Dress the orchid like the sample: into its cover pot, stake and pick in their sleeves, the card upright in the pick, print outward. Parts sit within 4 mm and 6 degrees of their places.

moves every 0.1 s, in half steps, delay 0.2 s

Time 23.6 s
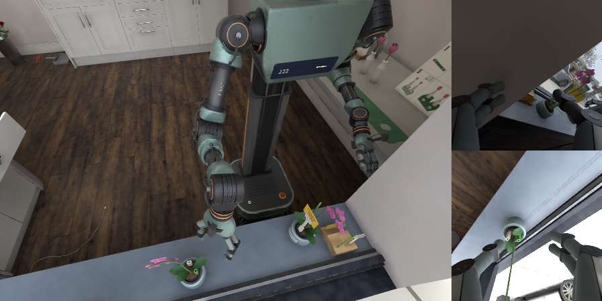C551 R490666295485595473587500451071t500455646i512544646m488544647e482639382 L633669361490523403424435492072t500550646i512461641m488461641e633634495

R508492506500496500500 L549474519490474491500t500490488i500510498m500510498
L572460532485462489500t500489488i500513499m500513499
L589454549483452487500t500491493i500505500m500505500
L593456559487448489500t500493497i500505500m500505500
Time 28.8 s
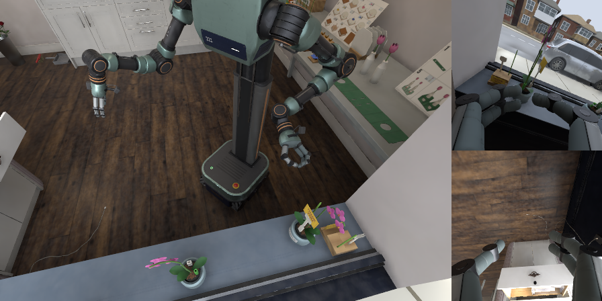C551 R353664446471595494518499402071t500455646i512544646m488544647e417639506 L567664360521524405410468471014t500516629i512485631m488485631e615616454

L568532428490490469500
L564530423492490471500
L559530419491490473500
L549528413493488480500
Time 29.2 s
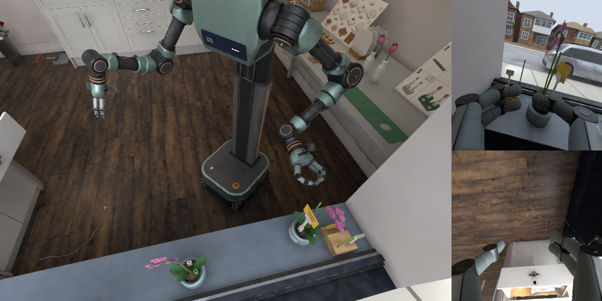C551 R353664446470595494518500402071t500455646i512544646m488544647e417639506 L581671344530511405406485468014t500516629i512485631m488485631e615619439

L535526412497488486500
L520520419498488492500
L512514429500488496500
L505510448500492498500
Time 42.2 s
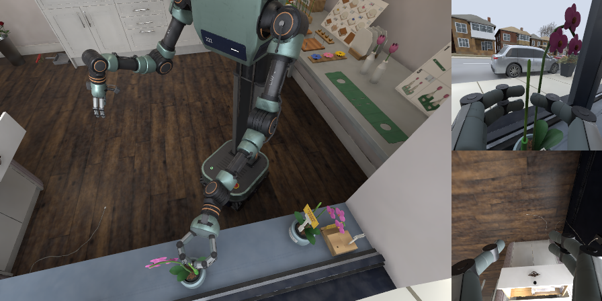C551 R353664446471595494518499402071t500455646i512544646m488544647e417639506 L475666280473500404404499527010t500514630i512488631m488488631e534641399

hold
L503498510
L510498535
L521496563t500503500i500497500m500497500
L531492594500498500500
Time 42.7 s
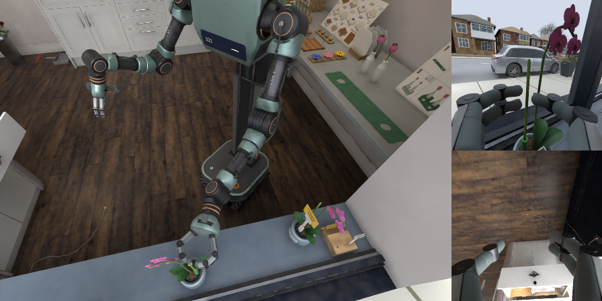C551 R353664446471595494518500402071t500455646i512544646m488544647e417639506 L475666281473500404404499527013t500515630i512486631m488486631e534642399

L538488612498496500500
L546486617498494500500
L560486605498492500500
L582490583498488500500
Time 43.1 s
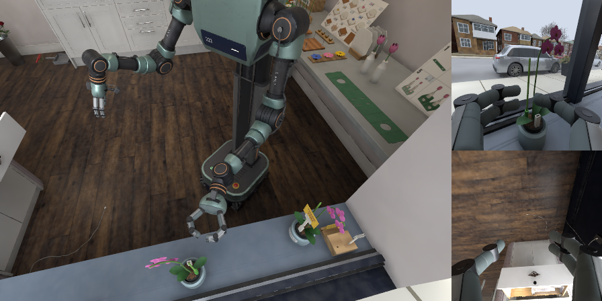C551 R353664446471595494518499402071t500455646i512544646m488544647e417639506 L482665301475500403403499525018t500518630i512483631m488483631e544650416

L601496562498486500500
L614502542500486500500
L620506531500486500500
L621506527498486500500
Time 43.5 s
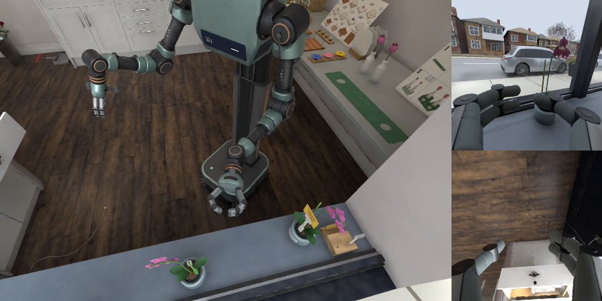C551 R353664446471595494518499402071t500455646i512544646m488544647e417639506 L500664318483500401401500517018t500518630i512483631m488483631e559652434

L619506527498486502500
L621506529500486502500
L621506529500486500500
L621506529498484500500
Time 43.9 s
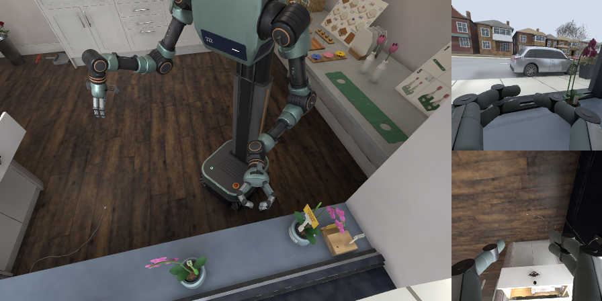C551 R353664446471595494518499402071t500455646i512544646m488544647e417639506 L526666323492500400400499508018t500518630i512483631m488483631e580646438

L619506527498484500500
L621506529500484500500
L619506529500486500500
L621508529500486500500
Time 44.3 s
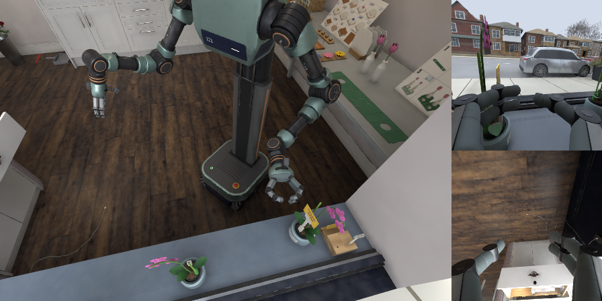C551 R353664446471595494518499402071t500455646i512544646m488544647e417639506 L552667329502500400400499498018t500518630i512483631m488483631e601634437

L617512520498486500500
L618524508498484498500
L613538490500486498500
L596552467500488500500
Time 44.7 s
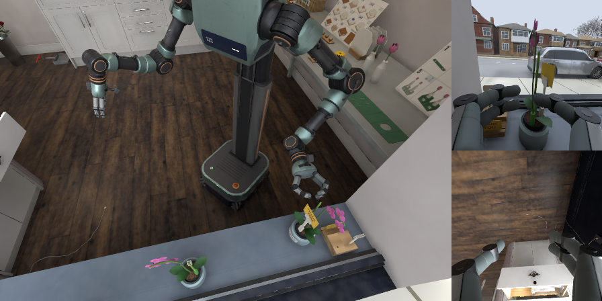C551 R353664446470595494518499402071t500455646i512544646m488544647e417639506 L578670333512500401401500488018t500518630i512483631m488483631e615620433

L587566449500490500500
L574574438500492500500
L560572437
L545558448502496500500
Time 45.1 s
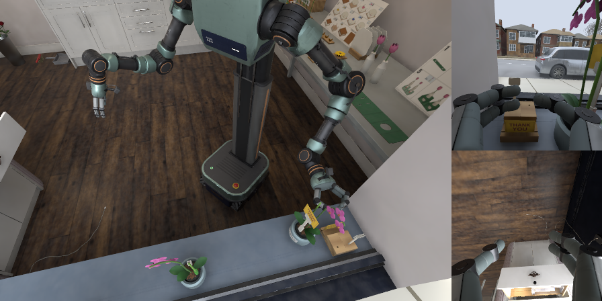C551 R353664446470595494518499402071t500455646i512544646m488544647e417639506 L598682325519499402402500481018t500518630i512483631m488483631e614621428

L528540467502496500500
L513518487
hold
hold
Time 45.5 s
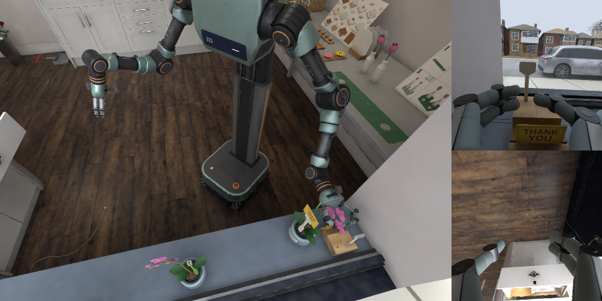C551 R353664446470595494518500402071t500455646i512544646m488544647e417639506 L606693315522500402402500478018t500518630i512483631m488483631e603631422

hold
hold
hold
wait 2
L505498486
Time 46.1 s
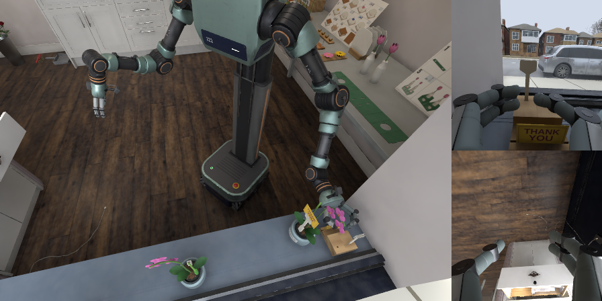C551 R353664446470595494518500402071t500455646i512544646m488544647e417639506 L606693315522500402402500478018t500518630i512483631m488483631e602632422

L508498472
L510498462
L510498460500498500500
L508496466
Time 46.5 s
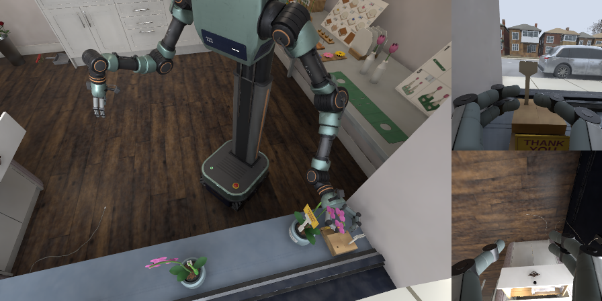C551 R353664446470595494518499402071t500455646i512544646m488544647e417639506 L607693311522500402402500478018t500518630i512483631m488483631e601632420

L505498476
hold
L502498498
hold
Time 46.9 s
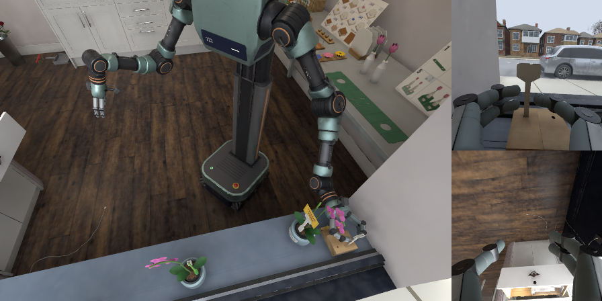C551 R353664446470595494518500402071t500455646i512544646m488544647e417639506 L609693304522500403403500478018t500518630i512483631m488483631e597634414

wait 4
L498498502
hold
hold
hold
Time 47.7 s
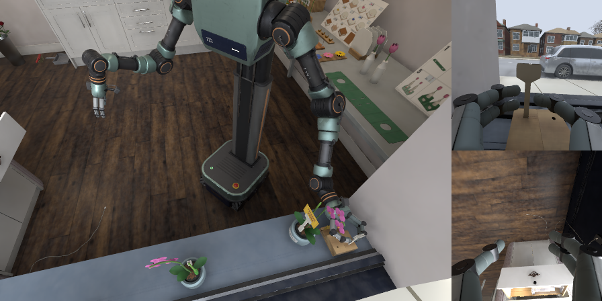C551 R353664446470595494518500402071t500455646i512544646m488544647e417639506 L609693304522500403403500478018t500518630i512483631m488483631e597634414

hold
L502498502t500494500i500505500m500505500
hold
Lt500494500i500505500m500506500
Lt500496500i500506500m500506500
Lt500497500i500506500m500506500
Lt500497500i500506500m500506500
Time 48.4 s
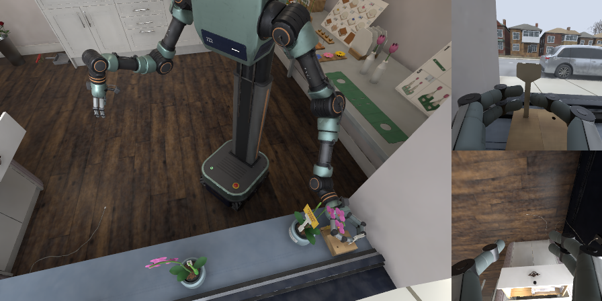C551 R353664446470595494518500402071t500455646i512544646m488544647e417639506 L609693304522500403403500478008t500513630i512487631m488487631e597634414

Lt500499499i500505499m500501499
L500498502t500499498i500501498m500502498
L500496502t500497497i500502497m500502498
L500488502
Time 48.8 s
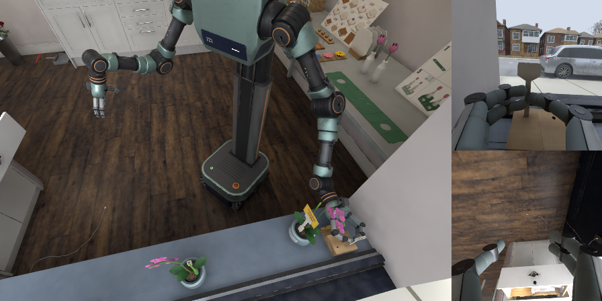C551 R353664446470595494518500402071t500455646i512544646m488544647e417639506 L609693304523500403403500477002t500511631i512492632m488492632e597634414

L500478502t500496498i500503499m500503499
L502468502
L502460502
L500458502i500503498
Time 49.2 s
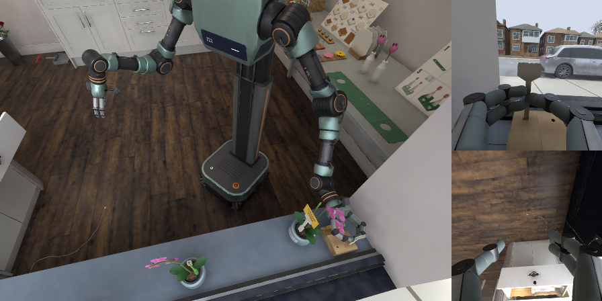C551 R353664446470595494518500402071t500455646i512544646m488544647e417639506 L609691304523500403403500477002t500511630i512492631m488492631e599632414

L500464502
L500478502
hold
hold
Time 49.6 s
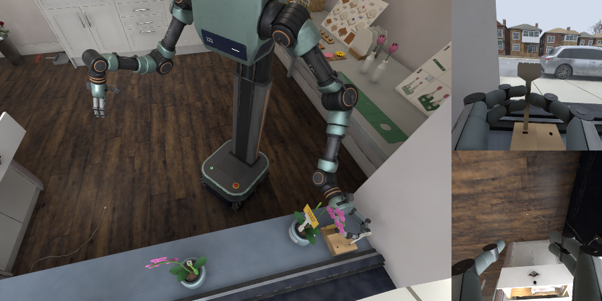C551 R353664446470595494518500402071t500455646i512544646m488544647e417639506 L609684304523500403403500477002t500511630i512492631m488492631e606626415

hold
L489488521
L478480545
L466470568
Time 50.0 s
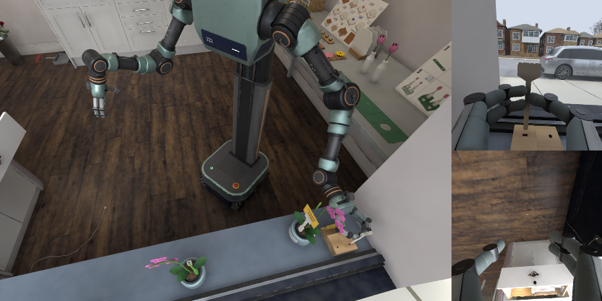C551 R353664446470595494518500402071t500455646i512544646m488544647e417639506 L608683304523500403403500477002t500511630i512492631m488492631e607625415

L455462584
L449458591498498500500
L443460587
L428464574498498500500
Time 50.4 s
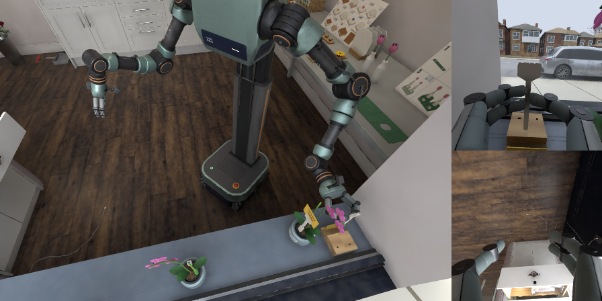C551 R353664446470595494518500402071t500455646i512544646m488544647e417639506 L600676319523500403403500477002t500511630i512492631m488492631e614618421

L413466555498498500500
L402474529498496500500
L394484504
L388490488498496500500
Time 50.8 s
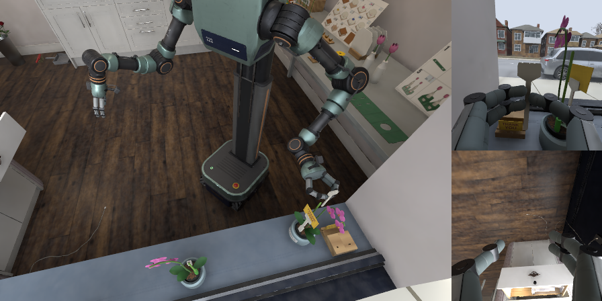C551 R353664446470595494518500402071t500455646i512544646m488544647e417639506 L584669334525500403403500475002t500511630i512492631m488492631e616617430

L393492478
L391492476500498500500
L393494476500498500500
L395494478500496500500
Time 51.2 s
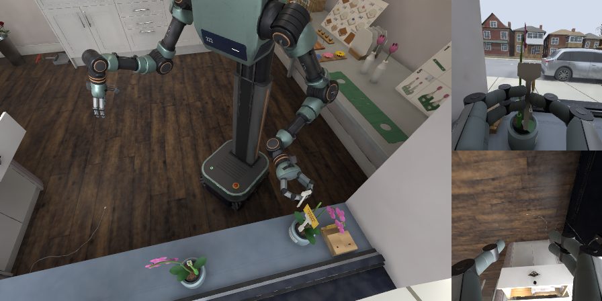C551 R353664446470595494518500402071t500455646i512544646m488544647e417639506 L561667331528499404404500472002t500511630i512492631m488492631e599636438

L391494476500496500500
L393494476500498500500
L393496472498498500500
L398498462498498500500
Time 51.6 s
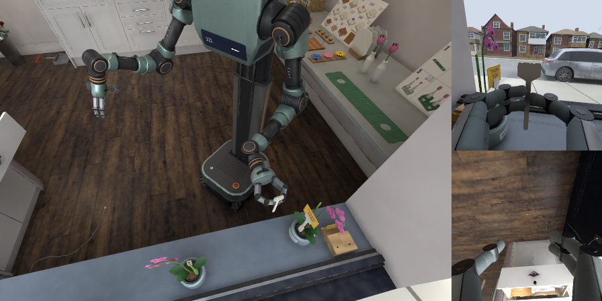C551 R353664446470595494518499402071t500455646i512544646m488544647e417639506 L537666326531499405405500469002t500511630i512492631m488492631e573649440

L405500449500496502500
L418504431
L436510422500498500500
L458510428
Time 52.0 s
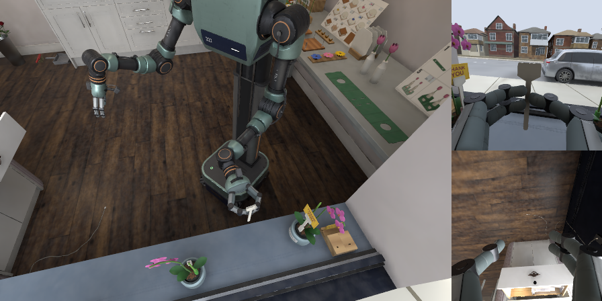C551 R353664446470595494518499402071t500455646i512544646m488544647e417639506 L516666317534498406406499466002t500511630i512492631m488492631e549652433

L479508447
L492504471
hold
hold
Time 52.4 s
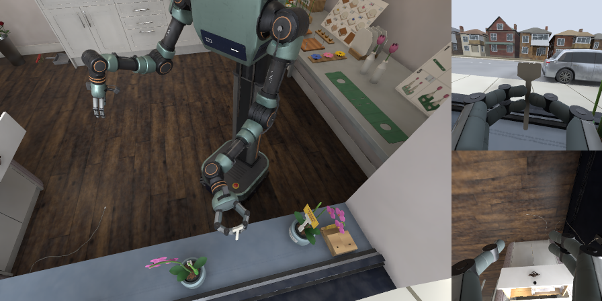C551 R353664446471595494518500402071t500455646i512544646m488544647e417639506 L507669303535497406406500465002t500511630i512492631m488492631e536649417

hold
hold
hold
L504500500
hold
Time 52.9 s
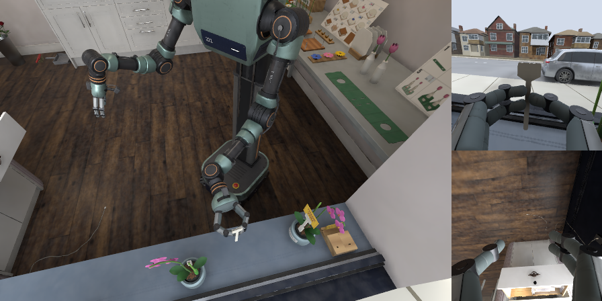C551 R353664446471595494518499402071t500455646i512544646m488544647e417639506 L507669302535498406406500465002t500511630i512492631m488492631e536649416

hold
hold
B504498496
L502498500 B513490483
B525481469
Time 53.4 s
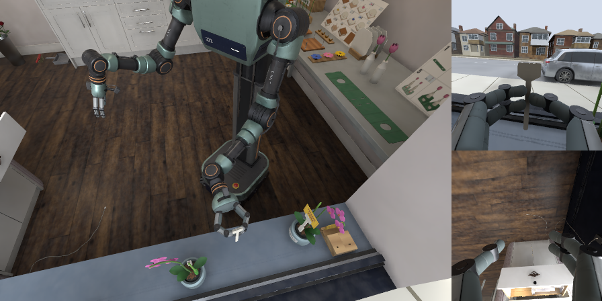C551 R353664446471595494518499402071t500455646i512544646m488544647e417639506 L507669302535498406406500465002t500511630i512492631m488492631e536649416

B532475460
B532476462
L494498502500498500500 B522483473
B509493489
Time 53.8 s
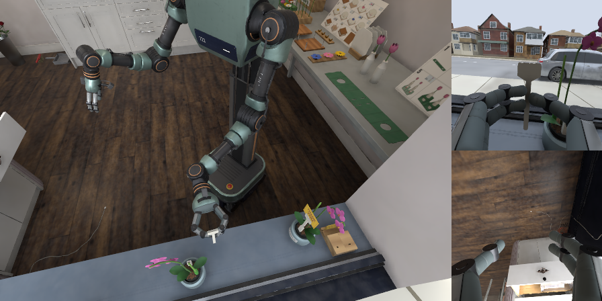C551 R341664456470595497510500401071t500455646i512544646m488544647e408639511 L483669301527498404404500473002t500511630i512492631m488492631e520649412

hold
hold
hold
hold
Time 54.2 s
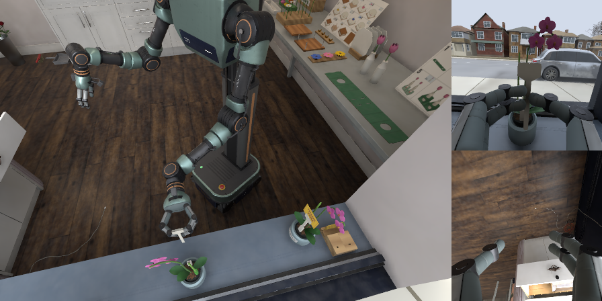C551 R330665464470595498505499400071t500455646i512544646m488544647e402640516 L465669302524498403403500476002t500511630i512492631m488492631e509649411

hold
hold
hold
hold
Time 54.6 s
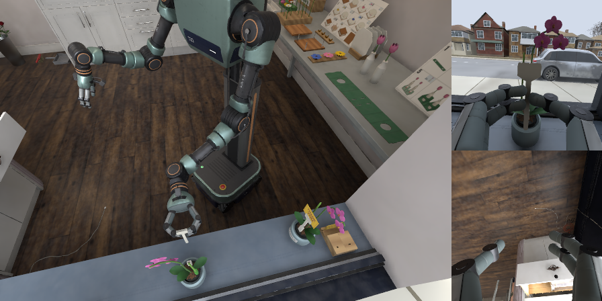C551 R331665463470595498505500400071t500455646i512544646m488544647e402639515 L466669301523498403403500477002t500511630i512492631m488492631e509648411

L506498502
L502498492
L506498466
L513498443
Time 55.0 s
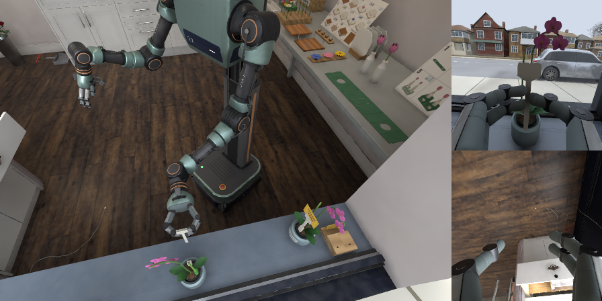C551 R332664464470595498505499400071t500455646i512544646m488544647e402639515 L466669302523498403403500477002t500511630i512492631m488492631e509649411

L518500433
L517498441
L512496465
hold
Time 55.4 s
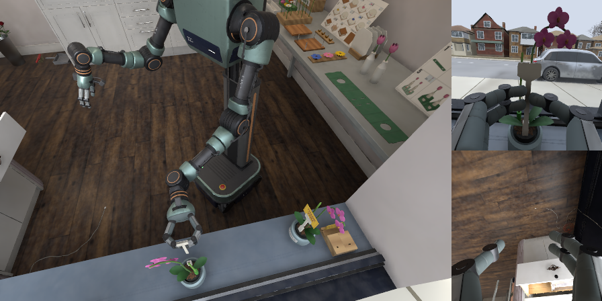C551 R331664463470595498505499400071t500455646i512544646m488544647e402639515 L468669291523498403403500477002t500511630i512492631m488492631e508646402

hold
hold
hold
hold
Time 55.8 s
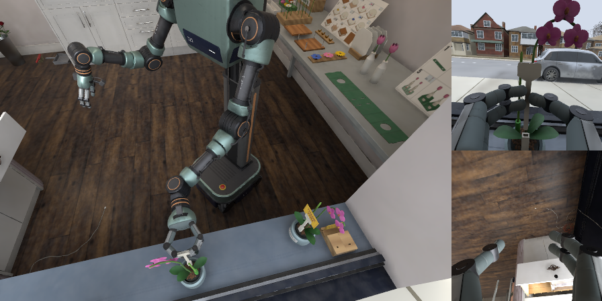C551 R331664463470595498505499400071t500455646i512544646m488544647e402639515 L469669287523498403403500477002t500511630i512492631m488492631e508644399

L500498502
hold
hold
hold
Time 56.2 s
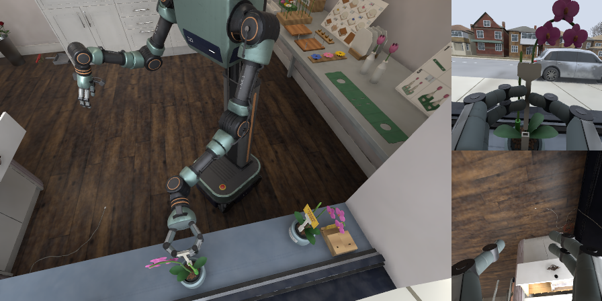C551 R331664463470595498505500400071t500455646i512544646m488544647e402639515 L469669287523498403403500477002t500511630i512492631m488492631e507644399

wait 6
L502500502502502500500
L502504502
L502506502
L502508500
L502506500
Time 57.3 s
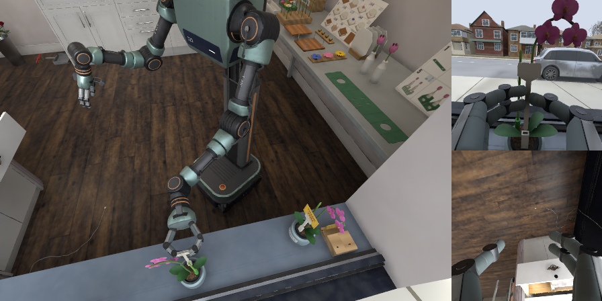C551 R331664463470595498505499400071t500455646i512544646m488544647e402639515 L469669287523499403403500477002t500511630i512492631m488492631e508645399

hold
L502500502
L502502502
hold
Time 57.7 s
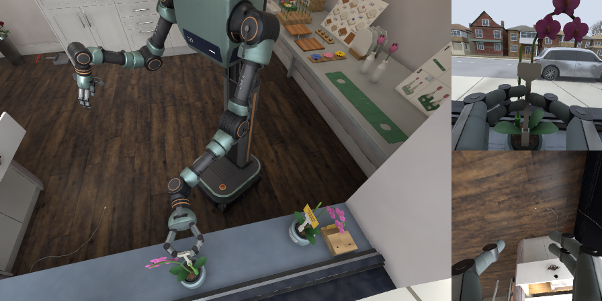C551 R331664463470595498505499400071t500455646i512544646m488544647e402639515 L469671287523499403403500477002t500511630i512492631m488492631e507644399

L502502500
L502506502
L502508502
L500508502
